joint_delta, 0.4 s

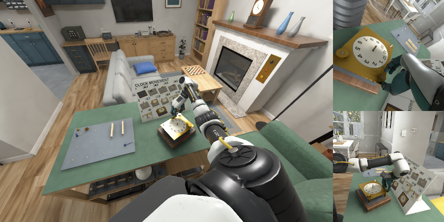R joints 39 37 57 66 -108 -97, 463 -441 96, 0 0 -100, 5 100 0, 28, tips 15 25 124, 24 67 125, 6 69 125, -9 40 66, -21 39 59. Torso joints 444. Base. Head -35 46. Camera 57 -53 698, 57 -40 -72, -58 -81 0

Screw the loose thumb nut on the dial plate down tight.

R468522537533501514490t500505500i500495500m500495500r500500500l500500500 B500500500
